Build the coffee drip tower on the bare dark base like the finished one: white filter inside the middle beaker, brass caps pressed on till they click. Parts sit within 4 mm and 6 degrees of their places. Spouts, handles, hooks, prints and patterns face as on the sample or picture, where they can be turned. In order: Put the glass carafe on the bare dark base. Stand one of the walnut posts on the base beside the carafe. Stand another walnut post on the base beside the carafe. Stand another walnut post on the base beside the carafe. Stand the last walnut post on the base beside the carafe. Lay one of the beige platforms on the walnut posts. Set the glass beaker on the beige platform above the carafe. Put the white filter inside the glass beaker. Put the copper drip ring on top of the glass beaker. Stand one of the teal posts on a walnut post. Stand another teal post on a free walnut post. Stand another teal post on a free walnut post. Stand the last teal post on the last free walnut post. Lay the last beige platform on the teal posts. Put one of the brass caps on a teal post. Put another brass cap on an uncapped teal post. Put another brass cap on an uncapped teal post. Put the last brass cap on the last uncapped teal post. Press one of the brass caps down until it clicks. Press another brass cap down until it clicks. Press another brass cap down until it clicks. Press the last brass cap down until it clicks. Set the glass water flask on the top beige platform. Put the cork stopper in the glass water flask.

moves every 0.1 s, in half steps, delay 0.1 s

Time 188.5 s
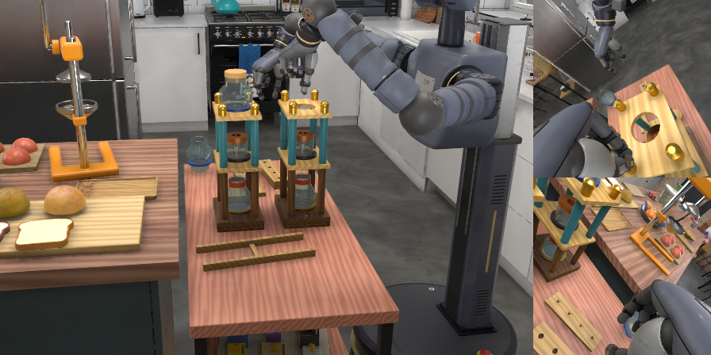C521 R503610699500600500414500449016t515525624i516569625m506543574r490540566l478539560e550572787 L522585616501600500536500407000t514460624i517450625m506456570r490459562l479460556e583587566

L478520496t502487496i502511496m500500497r499500497l500499498
L493532498t501496499i500503499
L497536497m500500497l500499498
L497534497t501497498i500502499m500500499r500499500l501500500
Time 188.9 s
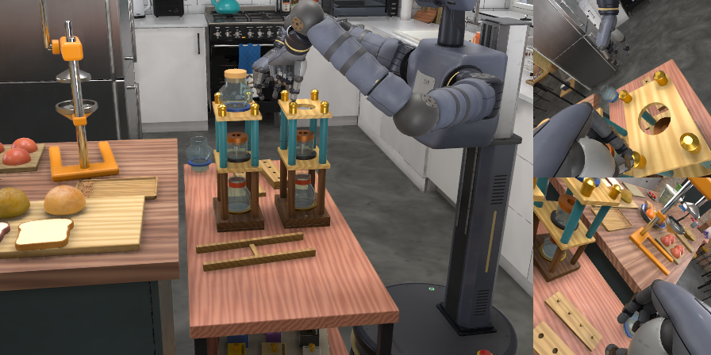C521 R503610699500600500414500449016t515525624i516569625m506543574r490540566l478539560e550572787 L518589615501600500536499407000t514459624i518450625m506456568r490459560l479459554e581588568

L496538496t501493498i501505498m500500502r500500502l501501502
L493546495t502487495i502512495e510516491
L492546494t502491498i501507498
Lm500500502r500500501l500500501
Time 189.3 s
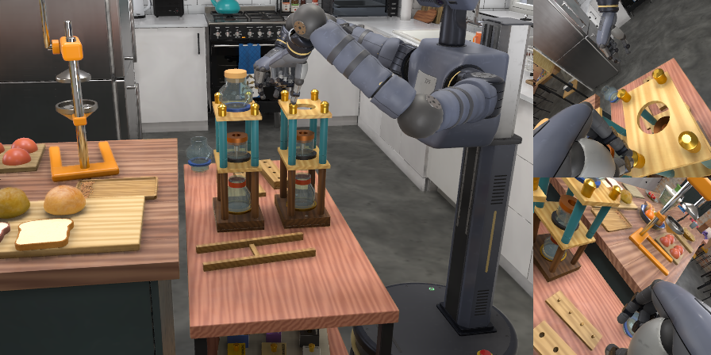C521 R504609699499600500414499449016t515525624i516569625m506543574r490540566l478539560e550572787 L518591615498600500536501407000t514460624i518451625m506456569r490459561l479460556e582589567

Li501507497
L492548494
L492544494
L493530495
L496514498
